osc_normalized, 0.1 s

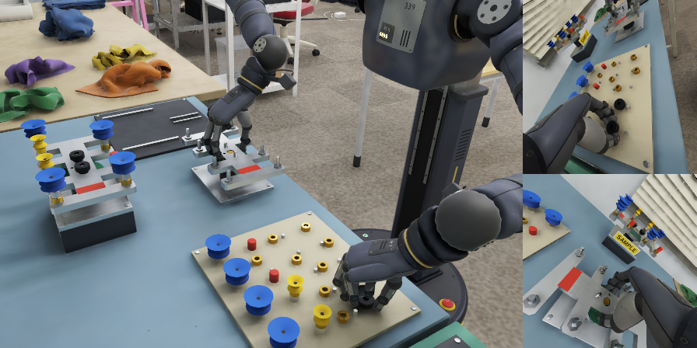R 556 -9 71, 0 -1 -100, 100 0 0, 44, tips 15 16 125, 24 75 126, 6 75 126, -10 42 56, -22 42 51. L 542 431 16, 0 0 -100, -58 82 0, 18, tips 14 -28 124, 24 -61 125, 6 -61 125, -10 -41 58, -21 -40 52. Base. Camera 934 791 547, -42 -74 -52, -87 49 1

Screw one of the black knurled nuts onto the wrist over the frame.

[0.000, 0.000, 0.000, 0.000, 0.000, 0.000, -0.01, -0.001, -0.007, 0.001, 0.000, 0.011, 0.001, 0.000, 0.011, 0.001, 0.000, 0.000, 0.000, 0.000, 0.000, 0.000, 0.000, -0.014, 0.040, 0.000, 0.000, 0.000, 0.92, 0.000, 0.000, 0.000, 0.000, 0.000, 0.000, 0.000, 0.000, 0.000, 0.000, 0.000, 0.000, 0.000, 0.000, 0.000, 0.000, 0.000, 0.000]
